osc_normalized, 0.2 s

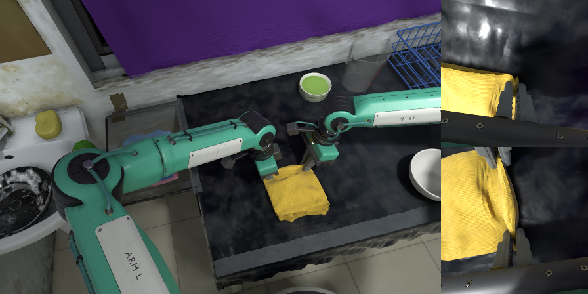R 543 -89 774, -9 24 -97, 99 -5 -11, 7. L 547 22 773, -11 -20 -97, 99 -5 -10, 7. Base. Camera 205 209 1536, 52 -9 -85, -25 -97 -6

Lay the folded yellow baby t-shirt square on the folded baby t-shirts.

[0.000, 0.000, 0.000, 0.000, 0.000, 0.000, 0.91, 0.000, 0.000, 0.000, 0.000, 0.000, 0.000, 0.90, 0.000, 0.000, 0.000]
